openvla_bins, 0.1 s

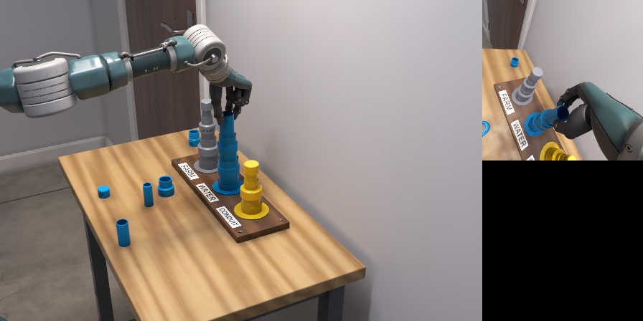R -34 -102 1453, 0 88 47, 52 -40 75, 27, tips 15 25 124, 24 66 125, 6 67 125, -11 43 56, -22 41 51. Base. Camera 796, -1 -88 -47

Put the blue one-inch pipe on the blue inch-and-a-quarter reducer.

128 131 129 128 128 128 30 128 127 128 128 128 128 128 128 128 128 128 128 128 128 128 128 128 128
